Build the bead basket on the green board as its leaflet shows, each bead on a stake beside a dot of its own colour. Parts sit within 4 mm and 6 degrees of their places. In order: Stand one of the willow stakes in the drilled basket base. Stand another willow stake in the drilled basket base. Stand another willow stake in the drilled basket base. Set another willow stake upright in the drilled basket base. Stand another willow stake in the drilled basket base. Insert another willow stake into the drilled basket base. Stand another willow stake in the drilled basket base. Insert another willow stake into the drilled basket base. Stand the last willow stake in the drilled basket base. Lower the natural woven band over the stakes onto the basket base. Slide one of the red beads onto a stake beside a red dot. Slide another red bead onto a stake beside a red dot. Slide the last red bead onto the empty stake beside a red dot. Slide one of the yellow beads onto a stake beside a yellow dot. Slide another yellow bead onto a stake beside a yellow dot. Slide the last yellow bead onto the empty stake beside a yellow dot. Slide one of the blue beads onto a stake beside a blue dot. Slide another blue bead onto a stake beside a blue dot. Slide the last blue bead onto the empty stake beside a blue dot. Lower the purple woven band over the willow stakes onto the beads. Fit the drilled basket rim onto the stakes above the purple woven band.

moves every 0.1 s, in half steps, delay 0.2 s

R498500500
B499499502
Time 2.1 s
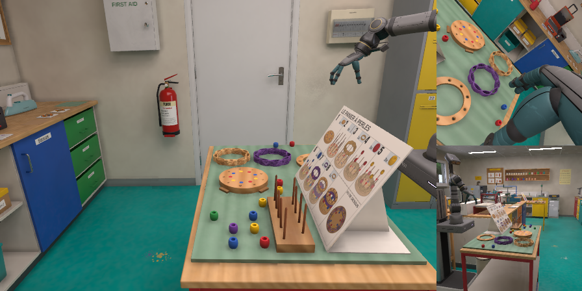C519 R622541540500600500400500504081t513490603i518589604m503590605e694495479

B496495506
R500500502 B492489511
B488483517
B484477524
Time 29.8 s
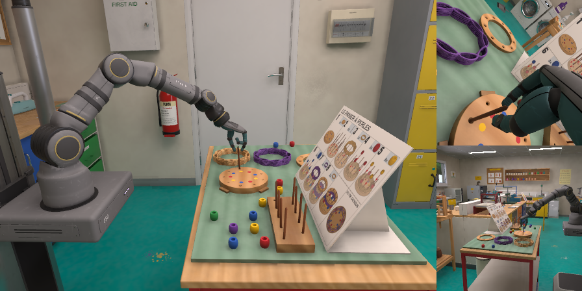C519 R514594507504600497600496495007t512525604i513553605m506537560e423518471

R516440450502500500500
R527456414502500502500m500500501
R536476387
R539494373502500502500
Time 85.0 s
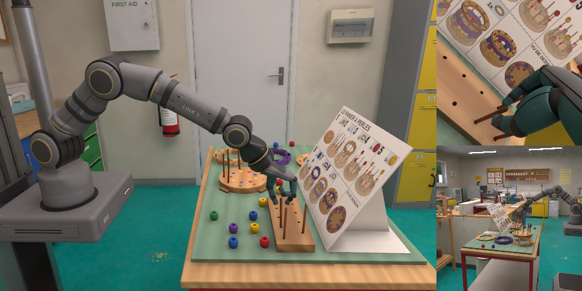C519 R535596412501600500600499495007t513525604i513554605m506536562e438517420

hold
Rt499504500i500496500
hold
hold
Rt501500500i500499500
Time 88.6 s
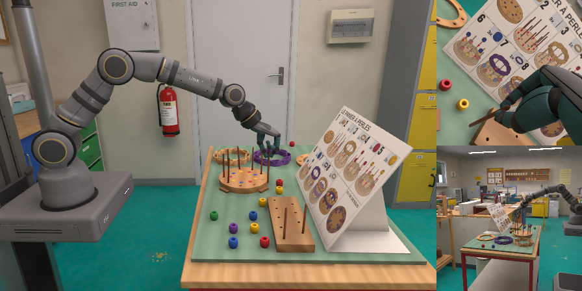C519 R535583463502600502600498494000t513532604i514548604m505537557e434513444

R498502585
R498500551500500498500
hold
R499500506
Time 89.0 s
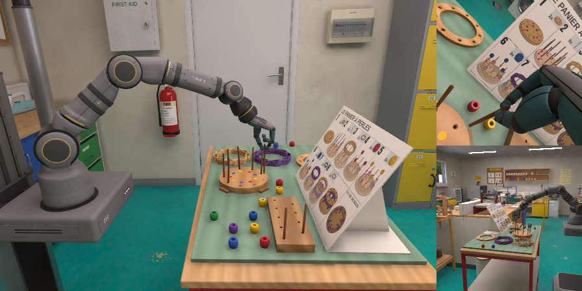C519 R534584481502600503600498494000t513532604i514548604m505537557e435516452

R500500500
hold
hold
R496512499
R492524498
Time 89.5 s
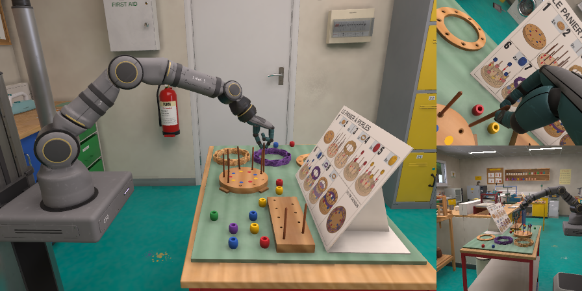C519 R534584483503600503600497494000t513532604i514548604m505537557e435517454

R492532498
R496528499
R498524498
R500520498
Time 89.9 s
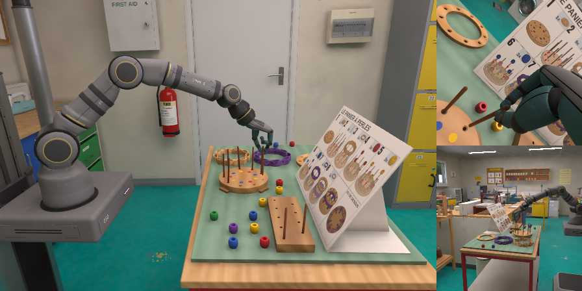C519 R533587483503600503600497494000t513532604i514548604m505537557e435517454

R500520498
R502522500
R504522503
R506522503
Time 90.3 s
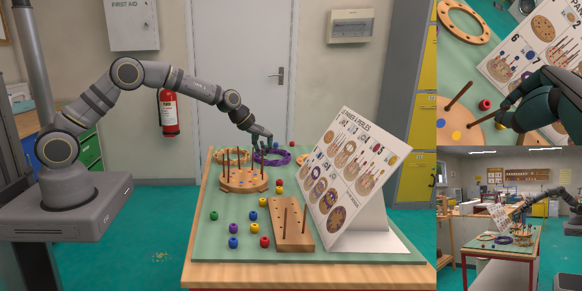C519 R533591483503600503600497494000t513532604i514548604m505537557e436518455

hold
R502508500
hold
hold
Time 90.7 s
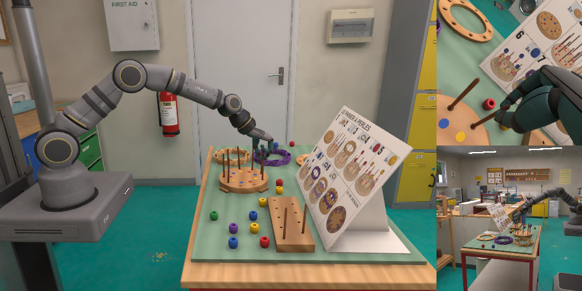C519 R534594484503600503600497494000t513532604i514548604m505537557e437520456

hold
Rt500501500i500499500
Rt500499500i500499500
Ri500501500
Rt500498500i500502500
Rt500498500i500503500
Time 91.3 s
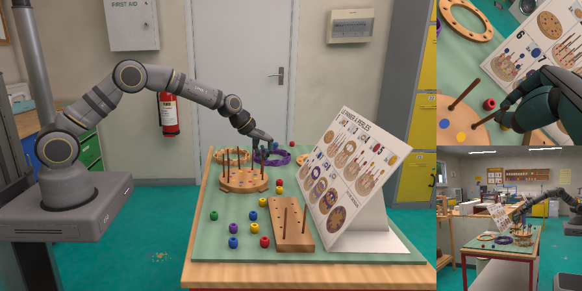C519 R534595484503600503600497494000t513531604i513548605m505537557e437520456

Rt500498500i500503500
Rt500496500i499503500m500500502
Ri499503500m500499503
R500484498t500497501i499503501
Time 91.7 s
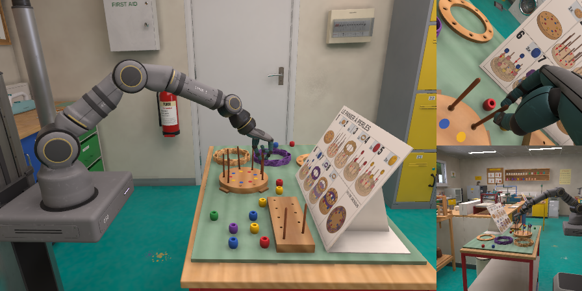C519 R534594484503600503600497494002t513529604i514550605m505537557e437520456

R500458498m500500502
R504440478m500500502
R509442443t500499500
R517458403500500502500m500501501
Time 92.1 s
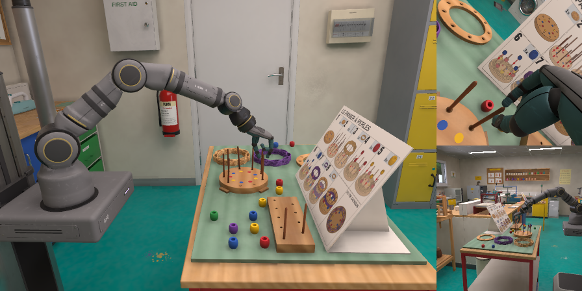C519 R534591484503600503600497494007t512525605i513554605m505536561e437520456

R523480374m500501501
R527492363
R528500357498500502500
R528502357
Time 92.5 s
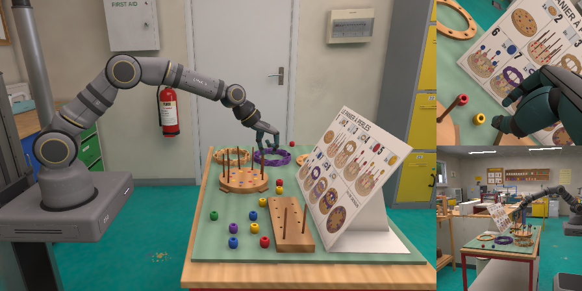C519 R537585469503600503600498494008t512524605i513554606m505537562e436516449

R529504355
R529504355
R527504354500500502500
R526504356
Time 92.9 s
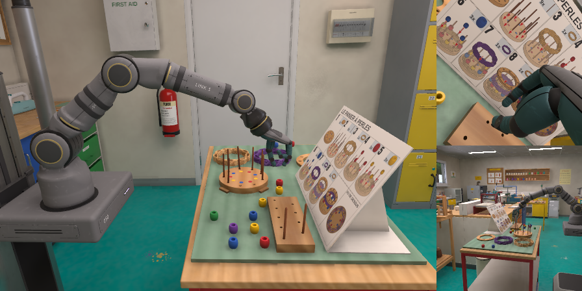C519 R541585446502600502600498494009t512524604i513554606m505537562e439516438

R526502356498500502500
R527504361
R527504365498500502500
R520516388
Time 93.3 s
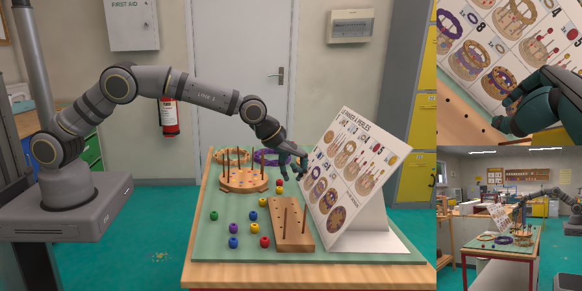C519 R546586423501600501600499495009t512524604i513554606m505537562e442521426

R513530421
R507546456
R504554480
R502546492
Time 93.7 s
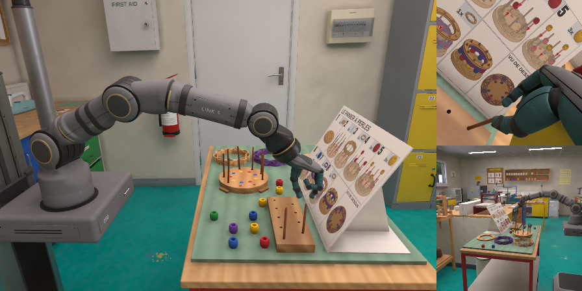C519 R549589406500600501600500495009t512524604i513554606m505537562e446529417

R500530498
hold
hold
hold
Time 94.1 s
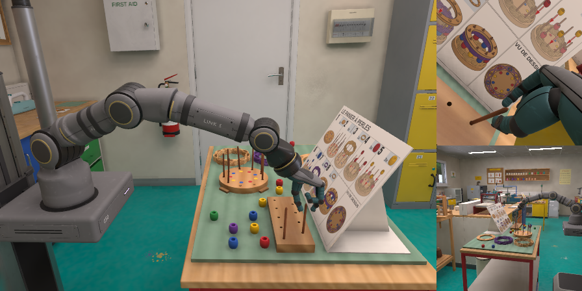C519 R549596404500600500600500495009t512524604i513554606m505537562e447533416

R500498500
hold
hold
hold
R500498502
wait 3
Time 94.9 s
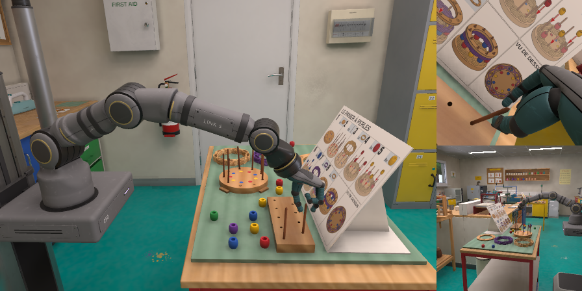C519 R549596405500600500600500495009t512524604i513554606m505537562e447533416

hold
R496498497
Rt500503500i500496500
R496498497t501505500i501494500
hold
R498500500t500502499
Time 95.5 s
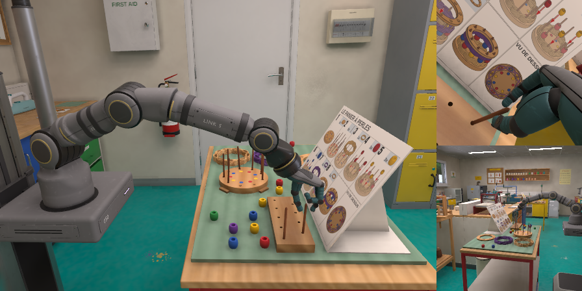C519 R549596405500600500600500495008t512525604i513553606m505537562e447532416

Rt500504499i501495499m500500498
Rt500501500i500498500m500499500
Rt500503500i500496499m500500499
Rm500500498
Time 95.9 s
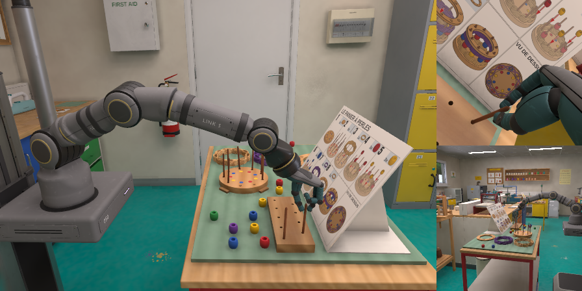C519 R549596405500600500600500495000t513529604i514548605m505537562e447532416

Rt500504499i500496499
Rt500503499m500500497
Rt500502499i500498499
Rm500500499
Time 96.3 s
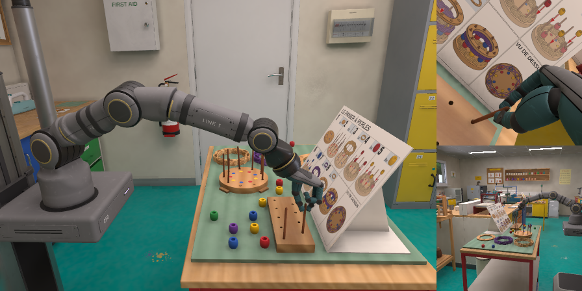C519 R549596405500600500600500495000t513530604i514546605m505537560e447532416

Rt500501500m500500501
R500490500t500503499i500497499m500500501
R500472500t500504499m500500499
R500444502m500500499
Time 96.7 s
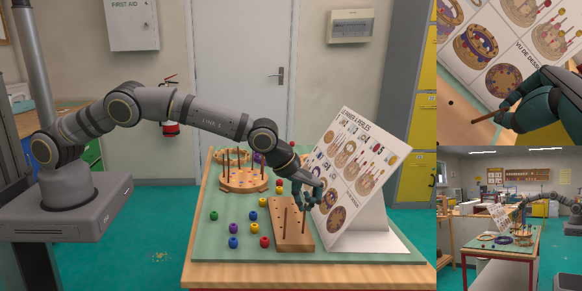C519 R549596405500600500600500495000t513530604i514546605m505537559e447532416

R497418506
R484418528m500500499
R465442564i501496499
R448472600498498498500
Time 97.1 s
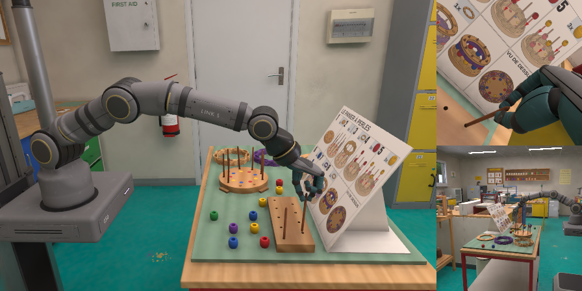C519 R548587405500600500600500495000t512531604i514546605m505537558e446530417

R436492620
R433500625498500498500
R433502625
R433502625498500500500
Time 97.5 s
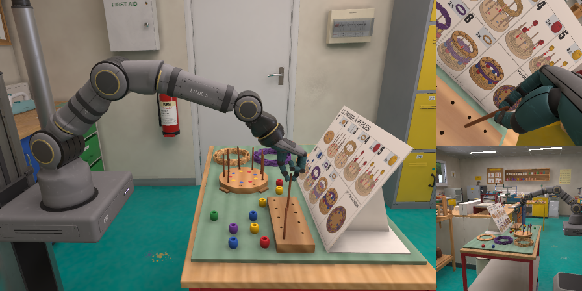C519 R541582420502600499600498495000t512531604i514546605m505537557e439518423

R433502625
R433504625
R435504626500500498500
R435504626
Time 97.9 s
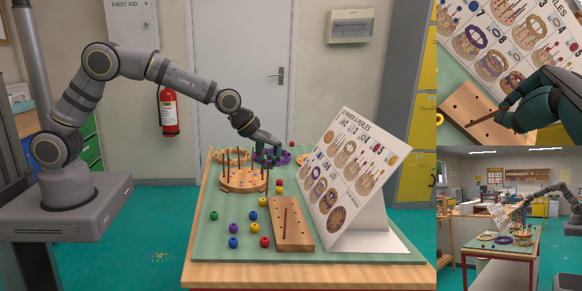C519 R530582441503600498600497495000t512531604i514546605m505537557e430509434

R435502626498500498500
R439502614
R449502594
R465502564
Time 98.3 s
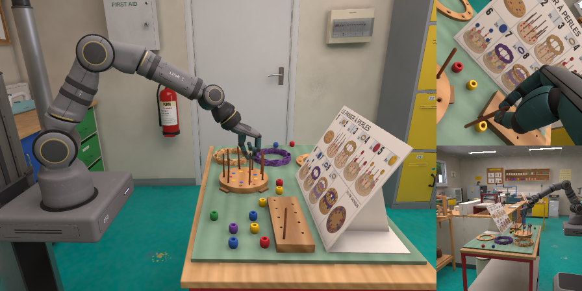C519 R519583461504600498600496495000t512531604i514546605m505537557e423504444

R481500535
R493500515
Rt502504499i500497499
hold
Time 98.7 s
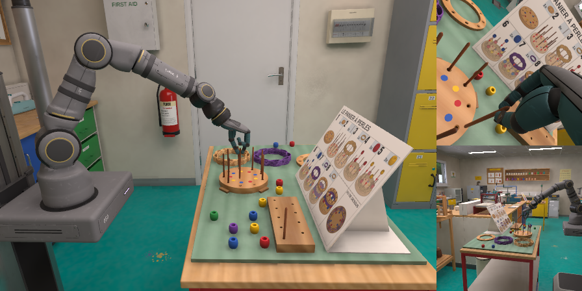C519 R514584472504600497600496495000t512531604i514546605m505537557e419503449

hold
hold
hold
R500500498
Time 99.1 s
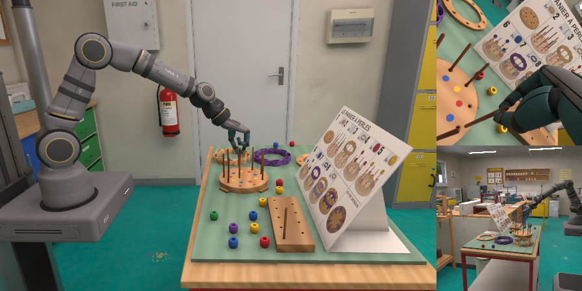C519 R514584472504600498600496495000t514531604i514546605m505537557e419503449

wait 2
R502514498t500503499
R506526499
R506534499
R504530499
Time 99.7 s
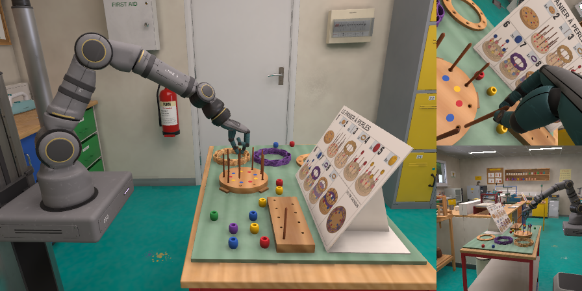C519 R514584472504600498600496495000t514531604i514546605m505537557e419504449

R500524498
R500522498
R500520498
R500520498
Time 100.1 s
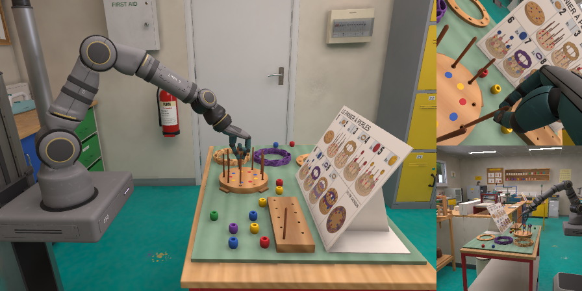C519 R514589472504600497600496495000t513531604i514546605m505537557e421505451

R501522496
R501522496
R503516496
hold
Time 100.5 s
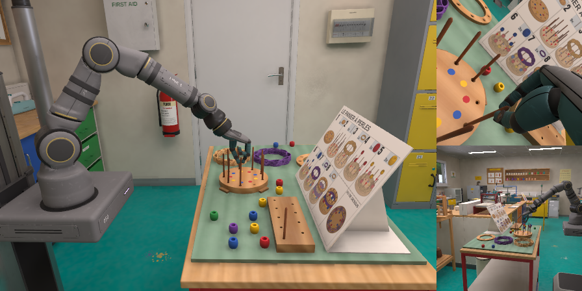C519 R514592472504600498600496495000t513531604i514546605m505537557e422506452

hold
hold
Rt499503499
Rt500501500i500499500
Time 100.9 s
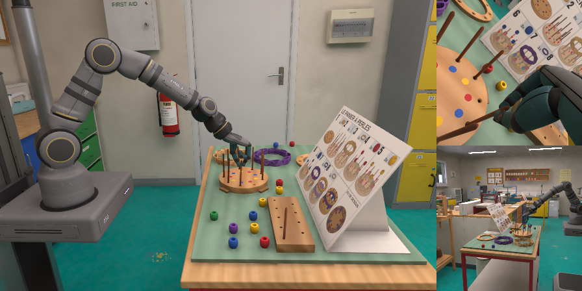C519 R515595472504600497600496495000t513531604i514546605m505537557e423507453

Rt500499500i500501500
Rt501498500i500501500
Rt501498500i500502500
Rt500497500i499503500
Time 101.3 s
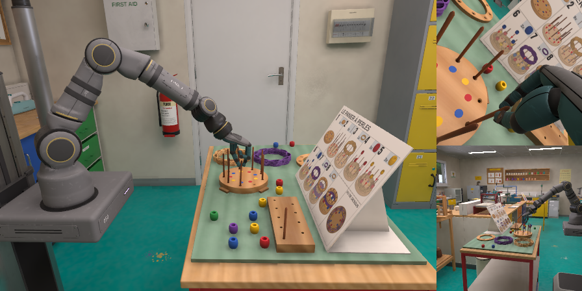C519 R515595472504600498600496495000t513530604i514546606m505537557e423507453

Rt500495500i499507500m500500501
Rt499497500m500500502
hold
Rm500500502
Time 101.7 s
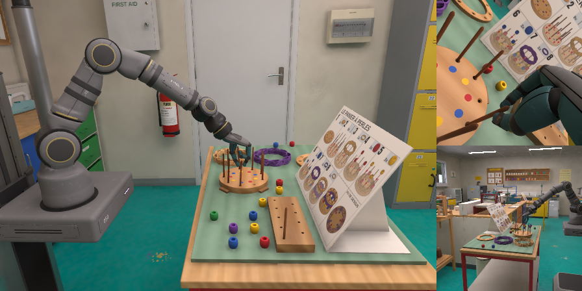C519 R515595472504600498600496495004t513527604i513549605m505537558e423507453

R500496498t500499500m500500502
R500474498
R501452494m500500502
R509440467
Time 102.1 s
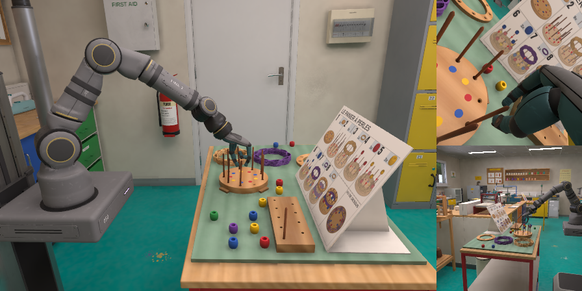C519 R515594472504600497600496495008t513525604i513554605m505537560e423507453

R519446432
R530466400
R536484379502500502500
R540496371
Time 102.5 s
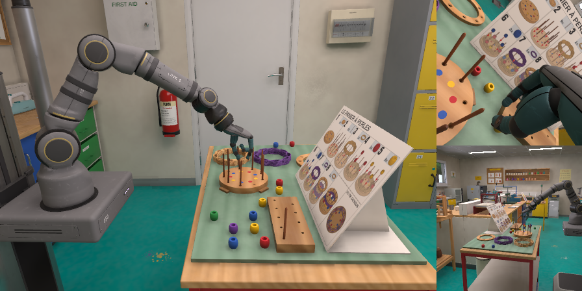C519 R516586466504600498600496495008t513525604i513554606m506537562e421504449

R541502365502500502500
R540504367
R541504365
R540504367502500502500
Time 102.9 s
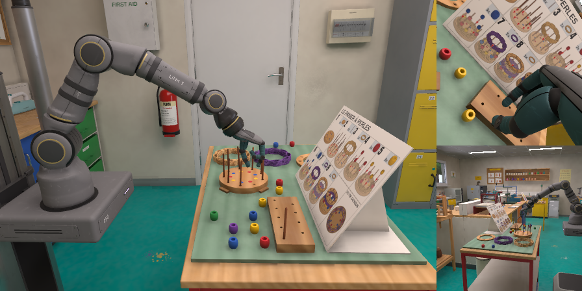C519 R522585446502600498600497495008t513525604i513554606m506537562e424505439

R541502365
R538502367
R538504367502500500500
R537506375
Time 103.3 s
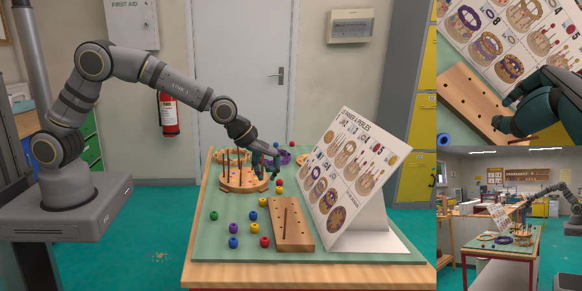C519 R529586425501600499600499495008t513525604i513554606m506537562e429508428

R535510387502500500500
R524524417
R514538448
R507550477
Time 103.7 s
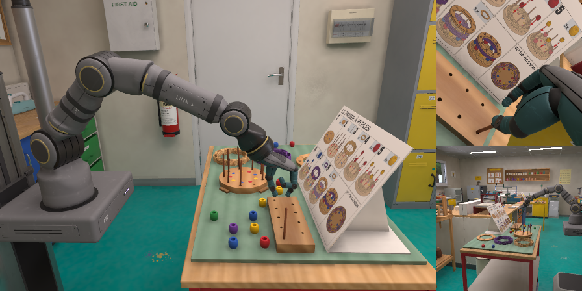C519 R535587405501600500600499495008t513525604i513554606m506537562e434515417

R504550493
R500536498
hold
R500506500
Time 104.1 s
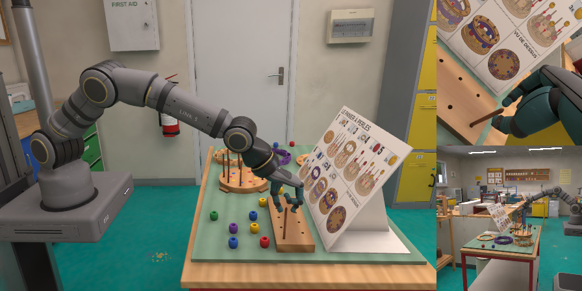C519 R536594401501600500600499495008t513525604i513554606m506537562e437519413

hold
R500500500
hold
hold
hold
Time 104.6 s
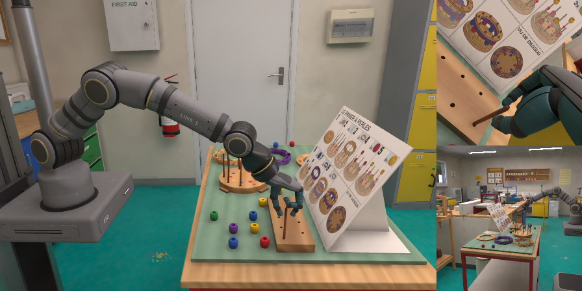C519 R536596401501600500600499495008t513525604i513554606m506537562e438520413

R500498500
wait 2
R500498502
Rt500502501i500496500
Rt500504500i501494500
R498500500
Rt500502499i500498499
Rt500504499i500496499m500500499
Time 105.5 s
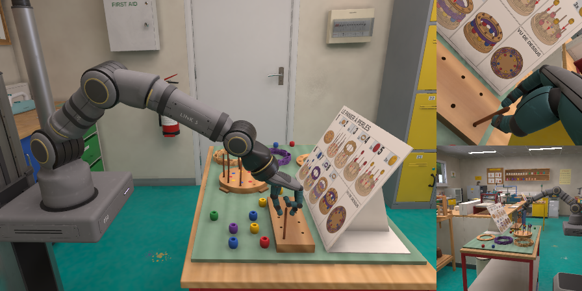C519 R536596401501600500600499495006t513526605i513551606m506537562e438520413

Rt500501500i500499500m500500501
Rt500499500
Rt500502500i500497499m500500499
Rm500500497
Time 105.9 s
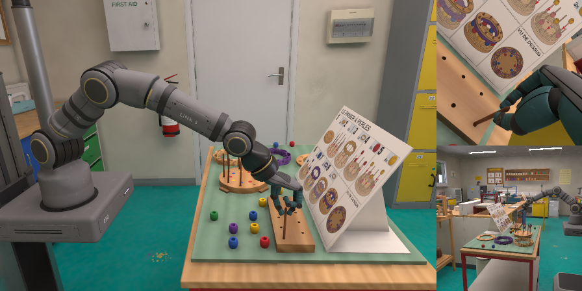C519 R536596401501600500600499495000t513529604i513547605m506537562e438520413

hold
Rm500500497
Rt500502499
Rm500500498
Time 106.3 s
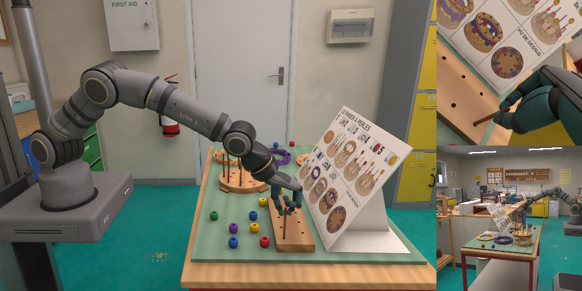C519 R536596401501600500600499495000t513530604i514546605m506537559e438520413

hold
hold
R500480500t500502500
R500460500
R500430502e483480503
